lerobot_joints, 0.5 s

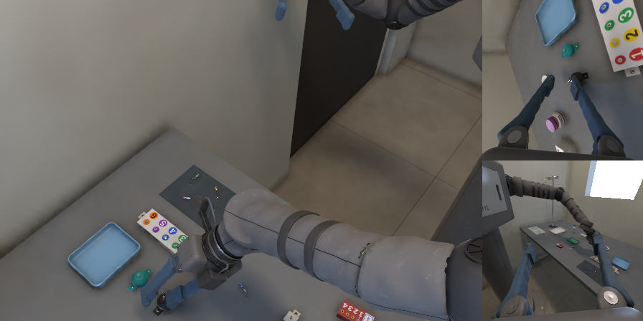R joints 6 38 20 113 -88 110 -103, 394 -250 317, 5 100 -7, 97 -3 23, 124. L joints 88 22 -121 78 -150 55 -13, 743 148 53, 66 4 -75, -74 -6 -67, 36. Camera 653 503 831, -10 -63 -77, -99 16 -1
{"right_j1.pos": 6.0, "right_j2.pos": 38.3, "right_j3.pos": 19.6, "right_j4.pos": 112.7, "right_j5.pos": -88.0, "right_j6.pos": 110.1, "right_j7.pos": -103.4, "right_grip.pos": 100, "left_j1.pos": 88.4, "left_j2.pos": 22.1, "left_j3.pos": -121.3, "left_j4.pos": 78.5, "left_j5.pos": -150.5, "left_j6.pos": 54.8, "left_j7.pos": -12.5, "left_grip.pos": 29}

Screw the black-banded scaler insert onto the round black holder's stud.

{"right_j1.pos": 6.0, "right_j2.pos": 38.3, "right_j3.pos": 19.6, "right_j4.pos": 112.7, "right_j5.pos": -88.0, "right_j6.pos": 110.1, "right_j7.pos": -103.4, "right_grip.pos": 100, "left_j1.pos": 83.8, "left_j2.pos": 25.8, "left_j3.pos": -109.3, "left_j4.pos": 73.0, "left_j5.pos": -130.4, "left_j6.pos": 51.2, "left_j7.pos": -10.3, "left_grip.pos": 29}
